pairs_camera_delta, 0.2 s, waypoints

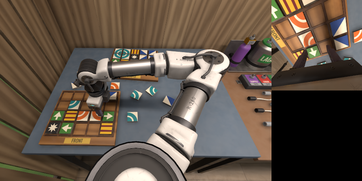R -151 75 605, -1 61 79, 15 -79 60, 64. Base. Head 0 52. Camera 596, 0 -62 -79

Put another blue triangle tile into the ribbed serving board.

position x=+55 y=-10 z=+8 rotation rx=+0.0 ry=+2.6 rz=+2.4 | base forward=+0 left=+0 turn_left=+0.0
